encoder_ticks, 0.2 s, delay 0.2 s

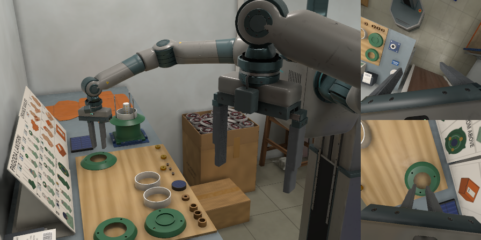R joints 85 45 -105 60 -83 73 -48, 715 -472 82, -1 0 -100, 89 -46 -1, 32. L joints 127 72 -100 106 -72 110 -111, 478 478 438, 0 0 -100, -54 84 0, 128. Torso joints 764. Base. Camera 748 1001 770, -24 -90 -38, -96 27 -2
3015,2559,852,2726,1100,2875,1497,32,3488,2871,911,3260,1228,3302,790,128,764,0,0,2048

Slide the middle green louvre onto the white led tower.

2992,2534,855,2698,1096,2854,1497,32,3488,2871,911,3260,1229,3302,790,128,764,0,0,2048
